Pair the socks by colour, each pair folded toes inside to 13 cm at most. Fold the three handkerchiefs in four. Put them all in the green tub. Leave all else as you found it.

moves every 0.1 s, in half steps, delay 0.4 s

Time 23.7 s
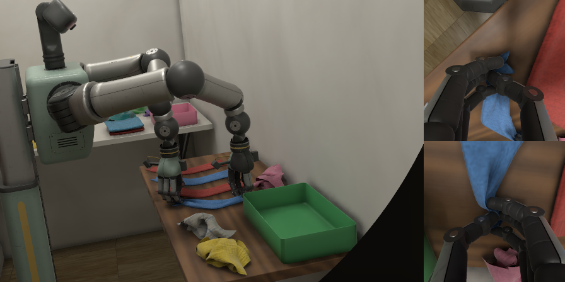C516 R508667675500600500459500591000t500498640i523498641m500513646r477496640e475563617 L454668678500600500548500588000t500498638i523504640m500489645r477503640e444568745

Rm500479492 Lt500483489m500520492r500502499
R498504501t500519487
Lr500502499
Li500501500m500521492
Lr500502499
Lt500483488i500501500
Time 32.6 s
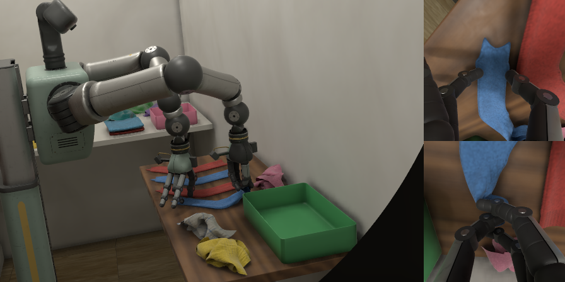C516 R507660676500600500459500591000t500508641i523486638m500519652r477485638e474559616 L463667679500600500551500586031t500525645i523402634m500476647r477399631e444566745

L498504501t500498500i500495495m500502500r500498498
L498502501t500497500i500495496m500505499r500499499
L498504501t500493498i500498498m500511497r500501501
Lt500490497i500502502m500516495r500505504
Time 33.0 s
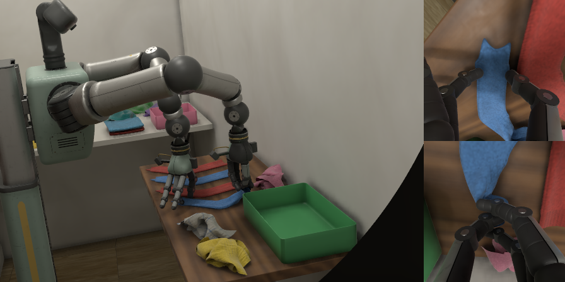C516 R507660676500600500459500591000t500507641i523486638m500519651r477485638e474559616 L463668679500600500551500586031t500525645i523403634m500476647r477399631e444567744

Li500506505m500512497r500507506
Lt500496500i500506504m500504500r500507505
L498500501i500505504m500498502r500507505
L498502501t500501501i500502501m500496502r500504503
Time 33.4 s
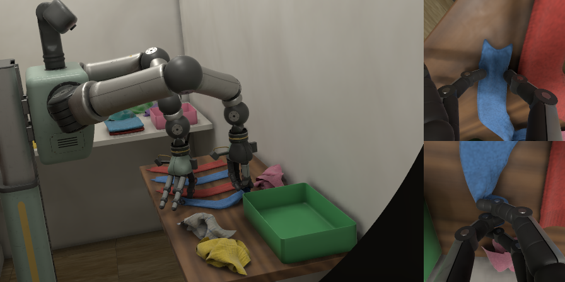C516 R507660676500600500459500591000t500507641i523486638m500519652r477485638e474560616 L463668679500600500551500586016t500520643i523403634m500486644r477401633e444567744

Lt500501501i500501501m500497502
Li500499499m500496502r500498499
Lt500502502r500497497
L498504501t500503502i500498498m500495502r500496497
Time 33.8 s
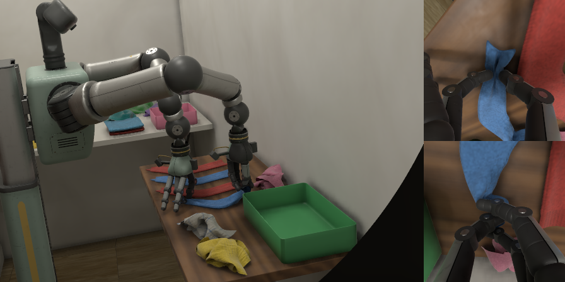C516 R507660676500600500459500591000t500508641i523486638m500519652r477485638e474559617 L463668679500600500551500586008t500515643i523409638m500490644r477409639e444567744

Lt500505502i500492493m500492503r500495496
L498504501t500506502m500491503r500488490
L498502501t500507502i500491493m500490503r500490491
Lt500508502m500490503
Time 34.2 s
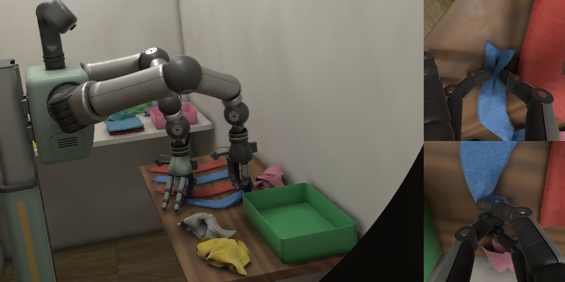C516 R507660676500600500459500591000t500507641i523486638m500519651r477485638e474560617 L463668679500600500551500586008t500515643i523411640m500489644r477409639e444567744

Lt500508502i500495496m500490503r500494494
Li500495496m500490503r500496496
Lt500502501i500493494m500496502
Lt500496499i500494495m500505499r500497497
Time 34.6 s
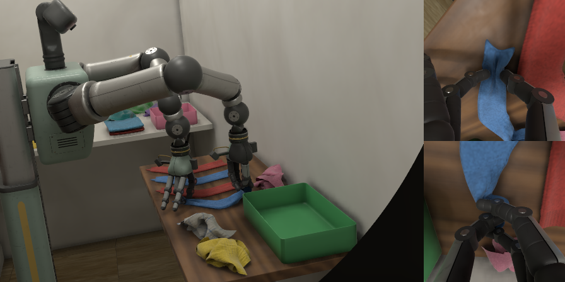C516 R507660676500600500459500591000t500507641i523486638m500519652r477485638e474560617 L463668679500600500551500586016t500519644i523405636m500485645r477402633e444567744

L498502501t500491498i500500499m500511497r500499500
Lt500489496i500505504m500514495r500503502
Lt500491497i500506505m500512496r500505504
L496500501t500493498i500506505m500507498r500506505
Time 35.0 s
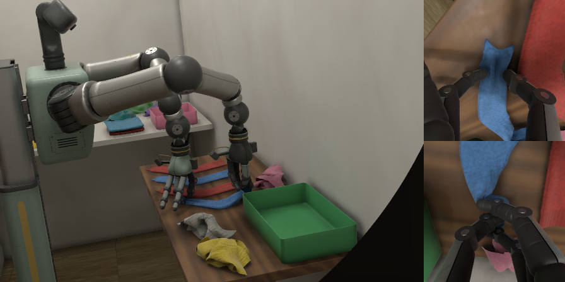C516 R507660676500600500459500591000t500507641i523486638m500519652r477485638e474560617 L463668679500600500551500586020t500521645i523401632m500483645r477402634e444567744

L496500501t500496500i500507505m500503500r500507505
L498502501t500498501m500500501r500504503
L498504501t500499501i500502501m500499501
Lt500500501m500498501r500499499
